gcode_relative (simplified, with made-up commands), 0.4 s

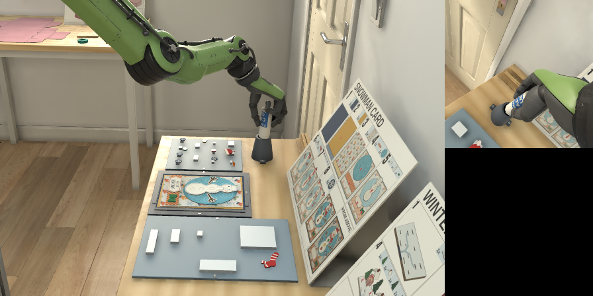R 528 -517 102, 0 0 -100, 49 -87 0, 21, tips 15 27 124, 24 62 125, 6 64 126, -10 42 58. Base. Camera -705 -742 645, 86 24 -45, 28 -96 2

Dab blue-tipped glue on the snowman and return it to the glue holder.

G91 G1 X0.5 Y0.7 Z0.9 A-1.1 B-0.2 C2.5 S6.0
